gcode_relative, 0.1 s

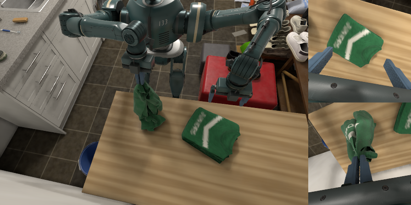R 436 21 1154, 16 -2 -99, 11 99 0, 4. L 445 366 1093, 0 0 -100, 0 100 0, 110. Base. Camera 837 200 1738, -46 -16 -87, -19 98 -8

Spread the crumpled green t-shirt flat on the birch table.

T1 G91 G1 X-0.2 Y-3.5 Z12.4 A0.0 B-1.0 C-0.5 S6.6
